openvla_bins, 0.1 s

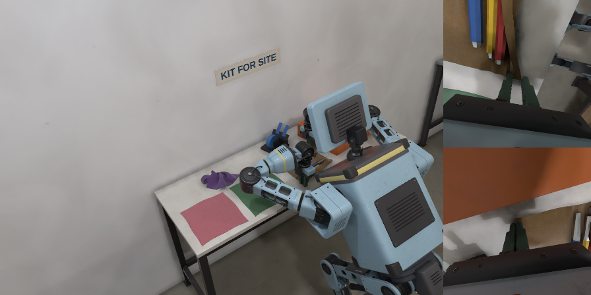R 509 -7 1995, 13 82 56, 53 42 -74, 2. L 418 182 1764, 12 81 57, 51 44 -74, 19. Base. Camera 1213, -13 -82 -56

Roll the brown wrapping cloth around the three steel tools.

128 128 128 128 128 128 1 128 129 129 128 128 128 45 128 128 128
